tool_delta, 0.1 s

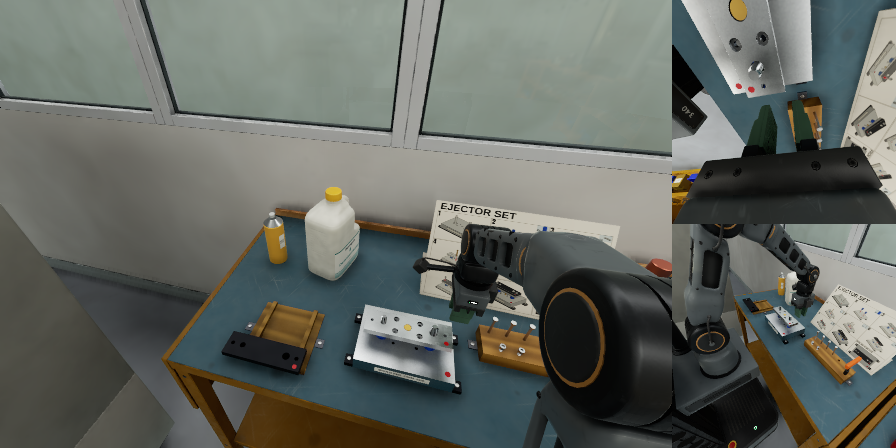R 267 531 403, 0 100 0, 26 0 97, 23. Base. Camera 687, 0 59 81, 100 0 0

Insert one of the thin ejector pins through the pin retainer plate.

R447514503500499500500 B500500500
